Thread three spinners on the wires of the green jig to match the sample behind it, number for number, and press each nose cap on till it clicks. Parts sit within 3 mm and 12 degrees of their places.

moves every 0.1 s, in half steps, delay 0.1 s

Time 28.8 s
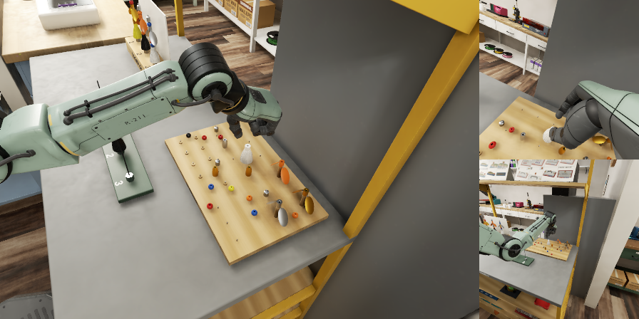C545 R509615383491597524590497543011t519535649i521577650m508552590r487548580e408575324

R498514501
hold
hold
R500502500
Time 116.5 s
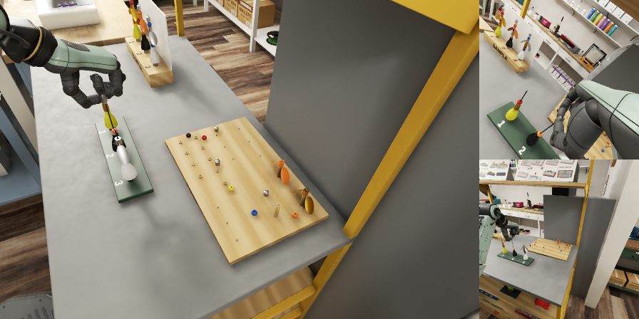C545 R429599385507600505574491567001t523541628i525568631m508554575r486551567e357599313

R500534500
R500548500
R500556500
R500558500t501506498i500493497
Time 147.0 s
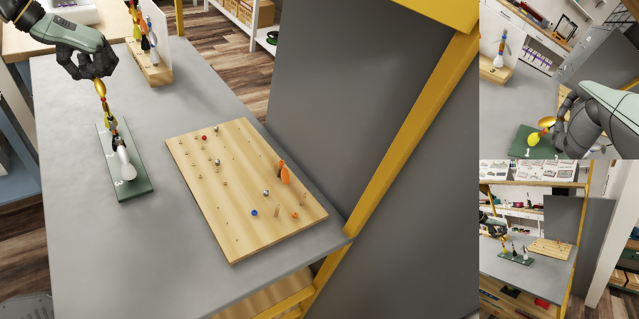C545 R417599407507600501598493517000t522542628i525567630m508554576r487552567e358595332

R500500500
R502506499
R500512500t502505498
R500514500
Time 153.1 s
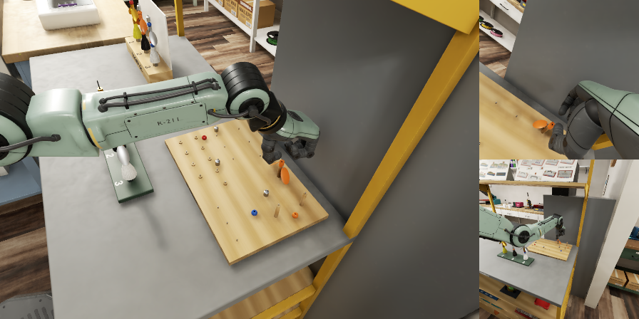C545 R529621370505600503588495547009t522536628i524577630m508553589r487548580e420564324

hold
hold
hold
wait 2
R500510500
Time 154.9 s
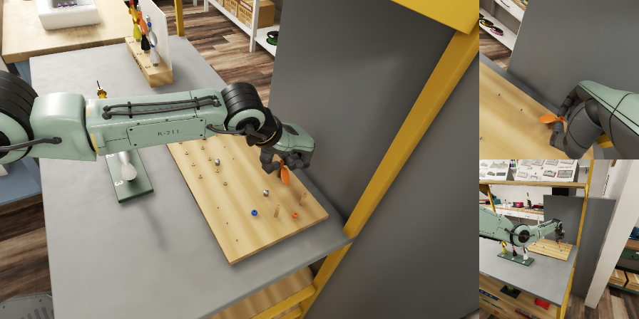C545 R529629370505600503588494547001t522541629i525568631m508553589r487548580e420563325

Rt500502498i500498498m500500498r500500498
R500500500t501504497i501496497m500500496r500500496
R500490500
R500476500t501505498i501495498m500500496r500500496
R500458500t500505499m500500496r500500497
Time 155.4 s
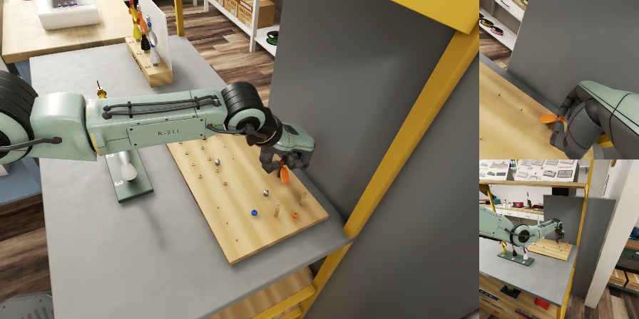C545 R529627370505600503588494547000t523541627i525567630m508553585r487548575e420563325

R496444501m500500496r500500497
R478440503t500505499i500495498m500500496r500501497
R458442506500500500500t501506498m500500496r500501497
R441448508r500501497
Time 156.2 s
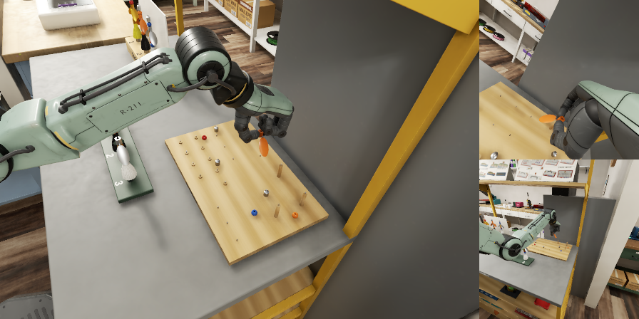C545 R510607373507600503588493547000t522542628i525568631m508553577r487550568e403579324

R400470516
R400472516499500503500
R400474516
R398474517
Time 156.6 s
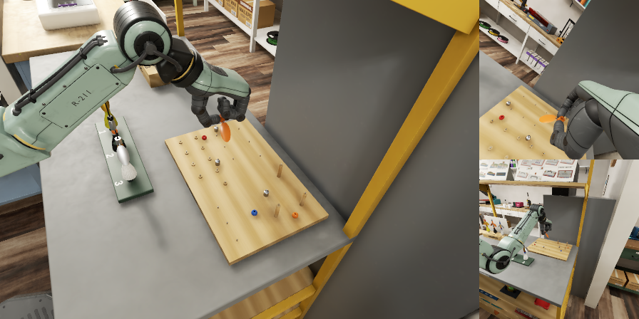C545 R485599376507600503588493546000t522542628i525567631m508554576r487551567e390587324

R398474517
R398476519
R398480519499502503500
R398482517
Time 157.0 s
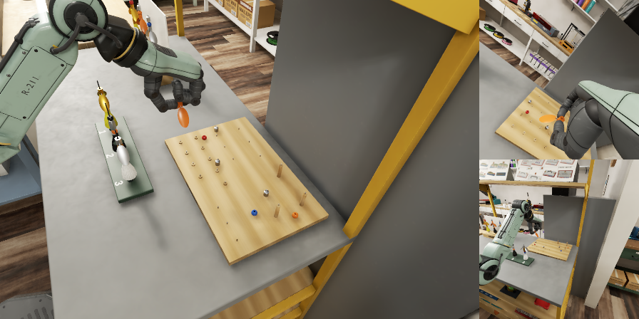C545 R463594380507600503589493546000t522542628i525567631m508554576r487551567e378592323

R398484517
R398488517
R400498516
R408508515
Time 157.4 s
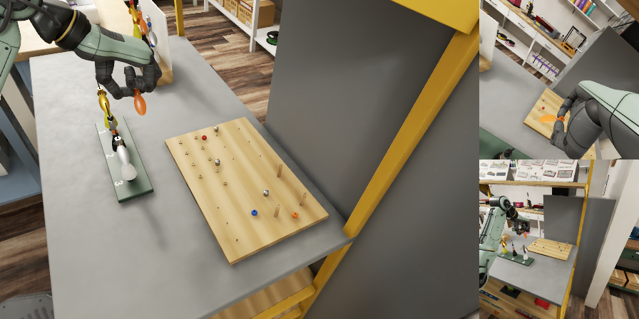C545 R440591383507600503589493545000t522542628i525567631m508554576r487551567e366596321

R430524512
R455534510
R477532506
R492524503
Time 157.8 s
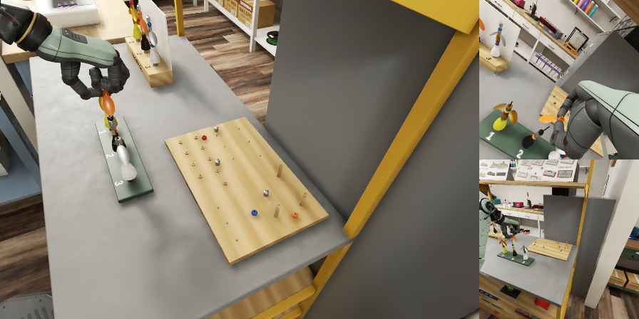C545 R429596385506600502589493545000t522542628i525567631m508554576r487551567e358598317

R498512501501500502500
hold
hold
R500500500
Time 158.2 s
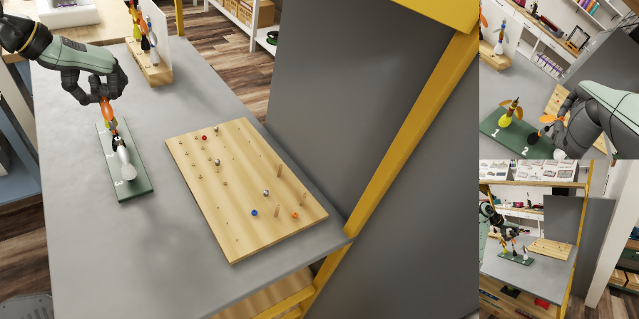C545 R429599385505600503589494545000t522542628i525567631m508554576r487551567e358598316

hold
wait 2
R498504501501496497500
R498508501502494495500
R498510501
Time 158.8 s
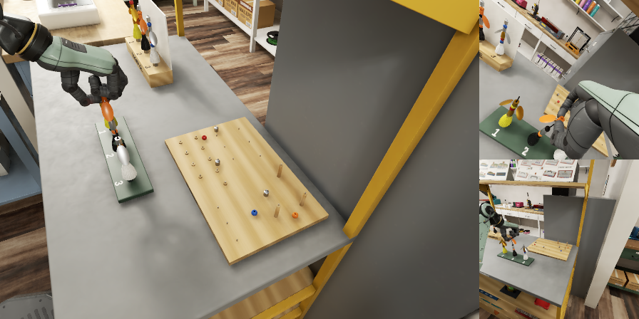C545 R429600385507600504588492548000t522542628i525567631m508554576r487551567e356599314

R500512500501498497500
R500514500
R500516500
R500522500
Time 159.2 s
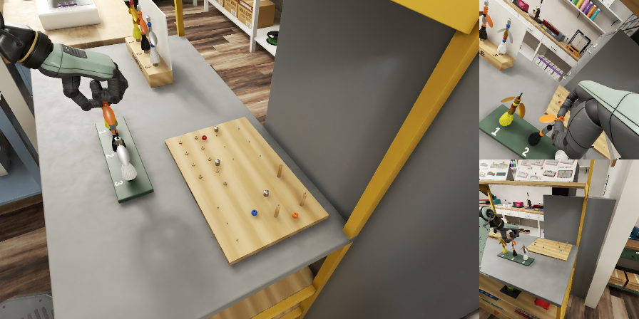C545 R429603385508600504587491548000t522542628i525567631m508554576r487551567e354599312

R500530500
R500530500
R500526500
R500516500
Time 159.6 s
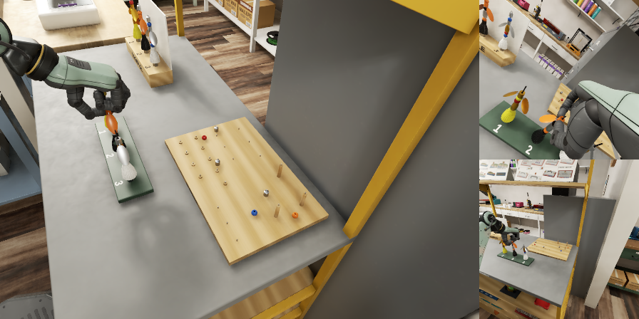C545 R429609385508600504587491548000t522542628i525567631m508554576r487551567e352600309

R500506500t500505499r500501500
hold
hold
Rt501503499i501497499
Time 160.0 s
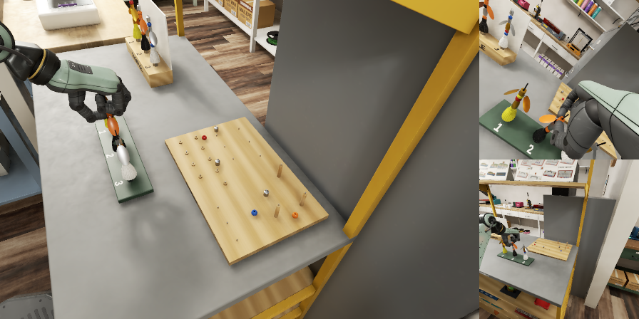C545 R429610385508600504587491548000t522542629i525568631m508554576r487551567e351600309

Rt500500499i500499500r500499500
Ri500501500
Rt500499499
Ri500501499
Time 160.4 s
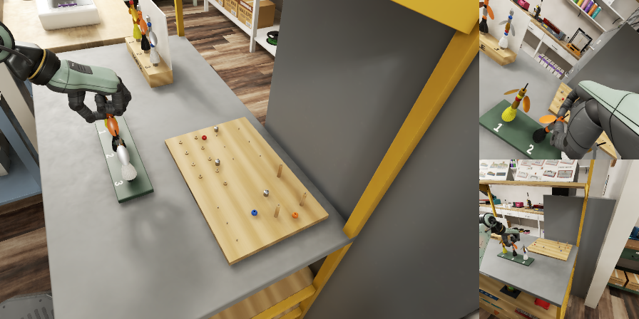C545 R429610385508600504587491548002t522541628i524569631m508554576r487551567e351600309

Rt501498500i500501499
Rt500495501i499505499m500500501r500500501
Rt500494501i499508500m500499506r500499506
Rt500496500i499506500m500500507r500497507
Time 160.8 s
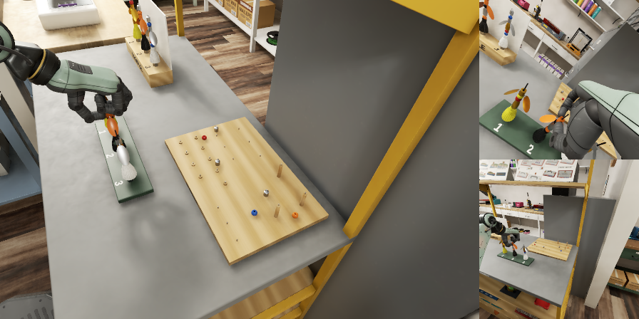C545 R429610385508600504587491548010t522535629i524575630m508553580r487550571e351600309

Rt500500499m500500507r500498508
Rt500501500m500500507r500499506
Rm500499506r500500504
Rm500500503r500500503
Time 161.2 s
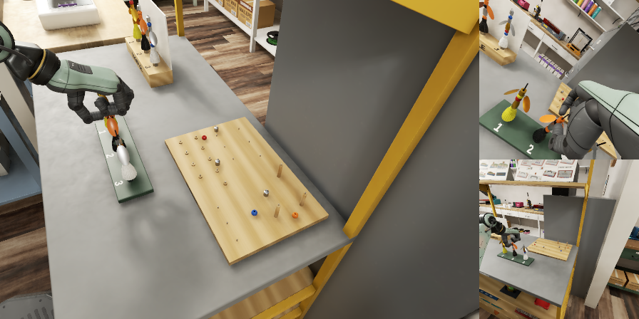C545 R429610385508600504587491548010t522536629i523577630m508553587r487548578e351600309

Rm500500502
hold
R500494500
R500482500
R500462500
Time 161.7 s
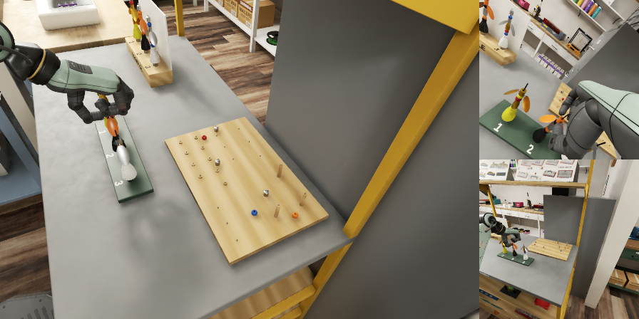C545 R429609385508600504587491548010t522536629i523577630m508553589r487548580e352599310

R500438500
R509420497
R526412491
R550426480499502503500
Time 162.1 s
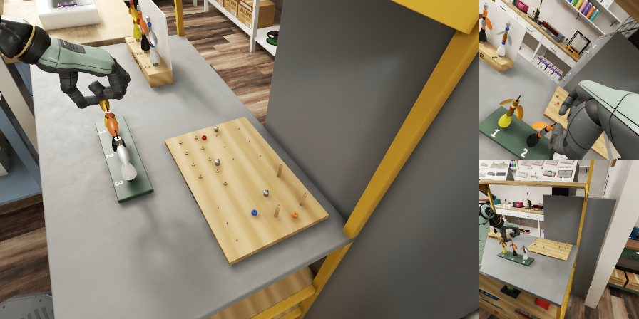C545 R430594385509600504587490548010t522536629i523577630m508553589r487548580e360598318

R577456467
R594484461497504503500
R598500459
R596512460
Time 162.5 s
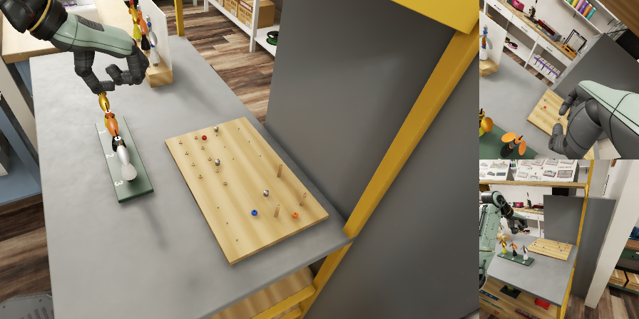C545 R447586378506600503588493546010t522536629i523577630m508553589r487548580e374594322

R596520458500504500500
R596524458
R594528461500504500500
R594532461
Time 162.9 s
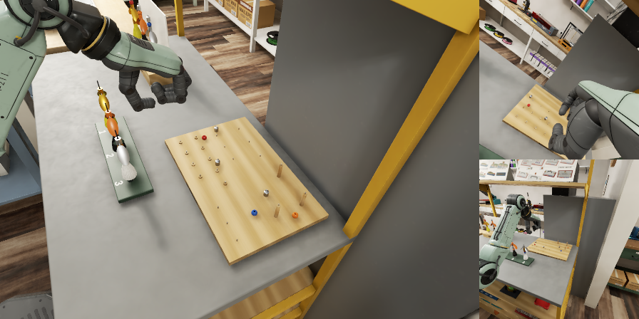C545 R471591368505600503589495545010t522536629i523577630m508553589r487548580e384591320

R594532461499504498500
R592534461499504498500
R592536461500504500500
R592536461500504500500
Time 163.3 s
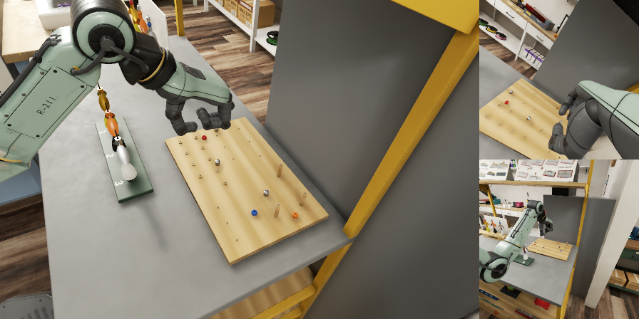C545 R489598360504600502590496543010t522536629i523577630m508553589r487548580e394586317

R592538461
R591540464499504498500
R589542463
R587544465499502498500
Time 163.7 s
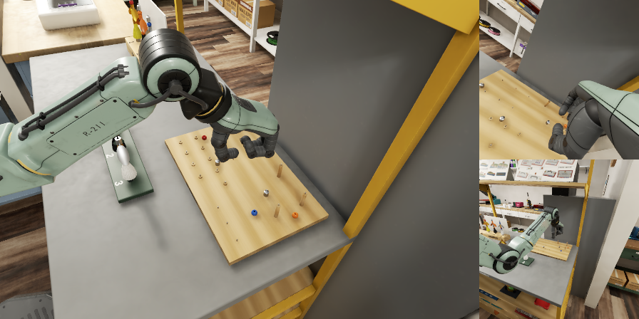C545 R512607350502600501591498541010t522536629i523577630m508553589r487548580e406579315

R584546466499504498500
R576546469499504498500
R563548474
R552550478
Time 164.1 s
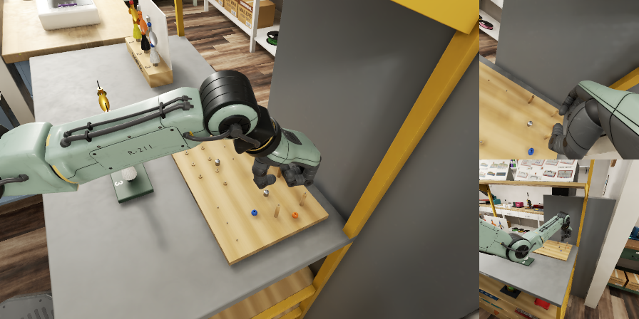C545 R527616344501600501592499539010t522536629i523577630m508553589r487548580e418569313

R540554486499502498500
R528556490
R515548495
R504534501
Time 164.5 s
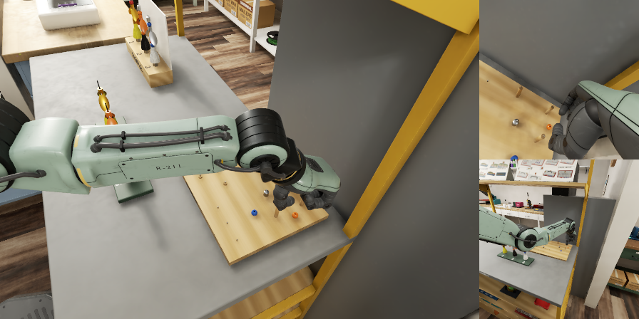C545 R535628340500600501592499538010t522536629i523577630m508553589r487548580e424562312

R499518503
hold
hold
hold
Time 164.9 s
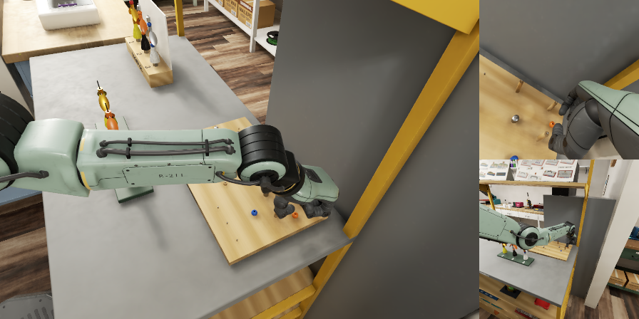C545 R535631340502600501592498538010t522536629i523577630m508553589r487548580e424562312

hold
hold
hold
R501510502
R501520502500498500500
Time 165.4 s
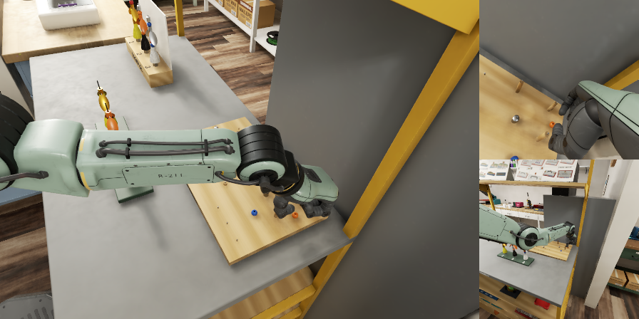C545 R535632341502600501592498538010t522536629i523577630m508553589r487548580e424562313

R501526502500496500500
R500528500500496500500
R500526500499496498500
R500518500t500501500i500499500
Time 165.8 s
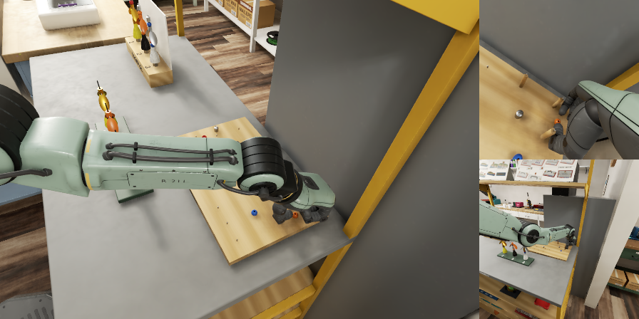C545 R535638341502600500591498541010t522536629i523577630m508553589r487548580e427559313

R500510500t500505500i501495500
hold
Ri500495500
R498502501i500495500
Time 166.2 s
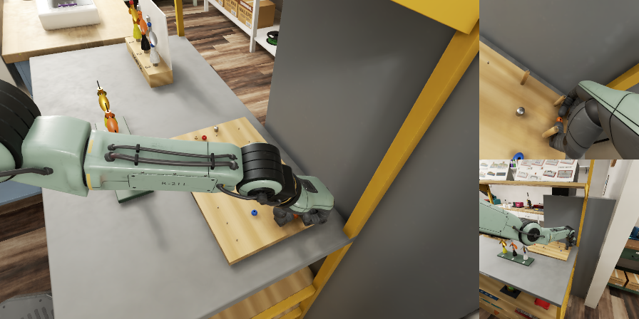C545 R536639341502600500591498541003t522540629i524572630m508553589r487548580e427558313

hold
Rt500502500i501495500
Rt500500499i500499500
Rt500502498i500498498m500500499r500501498
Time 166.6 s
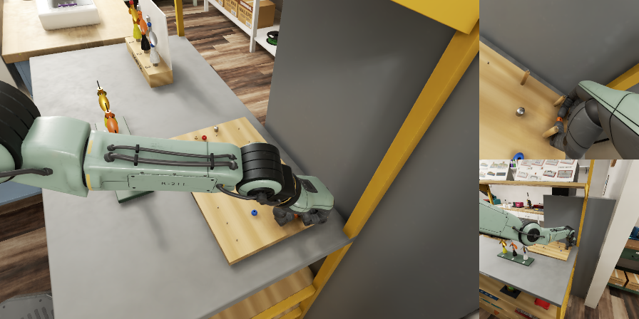C545 R536639341502600500591498541001t522541629i525569631m508553589r487548580e427558313

Rt501505497i501496497m500500496r500500496
R500492500i501495497
R500478500t501506498i501495498m500500496r500500496
R500456500m500500496r500500497
